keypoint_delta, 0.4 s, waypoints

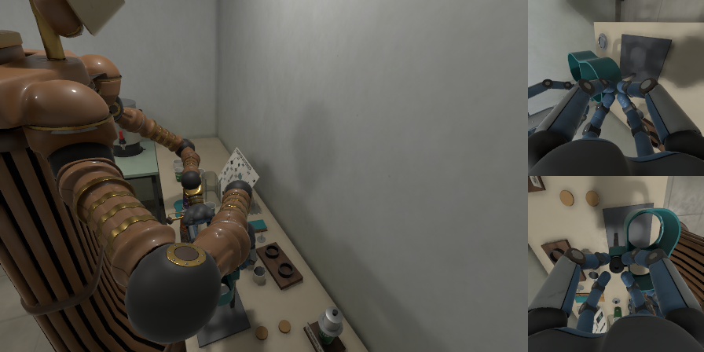R -34 682 581, 0 100 0, -89 0 45, 36, tips 0 -28 179, 28 0 178, 0 28 179, -28 0 179. L -145 720 654, 34 67 -66, -84 53 10, 13, tips 0 16 179, 16 0 179, 0 -16 179, -16 0 179. Base. Camera 948, 5 50 87, 100 -10 0

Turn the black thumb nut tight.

R499501501508499543493499455t500500500i500500500m500500500r499500500 L500500500t500500500i500500500m500500500r500500500 B500500500
